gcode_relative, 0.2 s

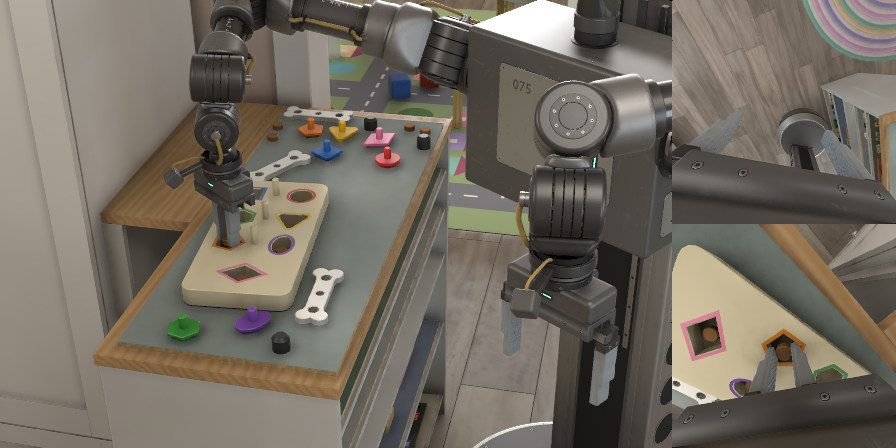R 430 -439 53, 0 0 -100, -3 -100 0, 21. L 540 330 259, 0 0 -100, 0 -100 0, 110. Base. Camera 1349 921 1024, -56 -66 -51, -75 66 -4

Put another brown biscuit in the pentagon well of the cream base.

T1 G91 G1 X0.4 Y0.4 Z-0.3 A0.0 B0.0 C0.0 S30.8
